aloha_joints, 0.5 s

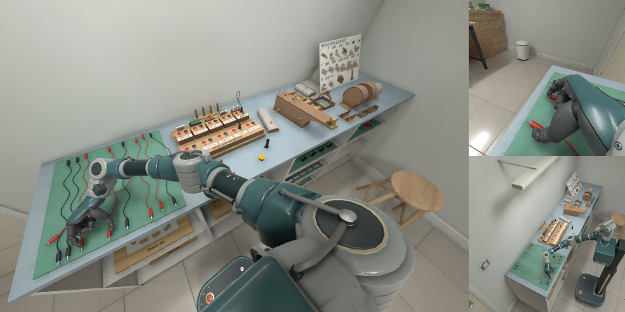R joints 65 -9 -81 39 122 -68 -49, 472 261 831, -54 16 -83, 4 98 17, 48, tips 15 3 123, 16 90 125, 6 43 75, -10 41 66, -21 39 60. Torso joints 682. Base. Head -36 52. Camera 116 -44 1397, 50 -36 -79, -58 -81 0
[1.127, -0.153, -1.415, 0.678, 2.130, -1.185, -0.858, 0.50, 0.015, 0.003, 0.123, 0.016, 0.090, 0.125, 0.006, 0.043, 0.075, -0.010, 0.041, 0.066, -0.021, 0.039, 0.060, 0.682, 0.000, 0.000, 0.000, -0.621, 0.900]

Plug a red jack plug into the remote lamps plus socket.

[1.213, -0.130, -1.444, 0.657, 2.084, -1.288, -0.750, 0.50, 0.015, 0.003, 0.123, 0.016, 0.090, 0.125, 0.006, 0.043, 0.074, -0.010, 0.041, 0.065, -0.022, 0.039, 0.059, 0.682, 0.000, 0.000, 0.000, -0.622, 0.902]
